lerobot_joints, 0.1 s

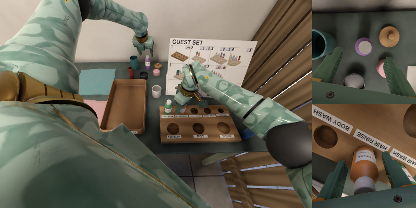R joints 84 -19 -95 56 -130 100 -39, 439 157 885, -1 0 -100, -99 10 1, 56. L joints -58 129 28 66 126 -50 45, 588 549 948, 31 16 -94, 46 -89 0, 66. Torso joints 325. Base. Head 42 55. Camera 125 49 1350, 43 39 -82, 67 -74 0
{"right_j1.pos": 84.3, "right_j2.pos": -19.0, "right_j3.pos": -95.0, "right_j4.pos": 55.8, "right_j5.pos": -130.0, "right_j6.pos": 99.5, "right_j7.pos": -38.9, "right_grip.pos": 51, "left_j1.pos": -57.5, "left_j2.pos": 128.7, "left_j3.pos": 28.3, "left_j4.pos": 65.9, "left_j5.pos": 126.2, "left_j6.pos": -50.5, "left_j7.pos": 45.1, "left_grip.pos": 60, "t1.pos": 324.6, "forward.pos": 0.0, "left.pos": 0.0, "turn_left.pos": 0.0, "pan.pos": 41.9, "tilt.pos": 54.7}

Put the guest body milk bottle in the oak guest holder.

{"right_j1.pos": 85.7, "right_j2.pos": -18.5, "right_j3.pos": -94.6, "right_j4.pos": 57.1, "right_j5.pos": -129.5, "right_j6.pos": 100.6, "right_j7.pos": -38.7, "right_grip.pos": 51, "left_j1.pos": -57.5, "left_j2.pos": 128.6, "left_j3.pos": 28.2, "left_j4.pos": 66.0, "left_j5.pos": 126.1, "left_j6.pos": -50.5, "left_j7.pos": 45.2, "left_grip.pos": 60, "t1.pos": 324.6, "forward.pos": 0.0, "left.pos": 0.0, "turn_left.pos": 0.0, "pan.pos": 41.9, "tilt.pos": 54.7}
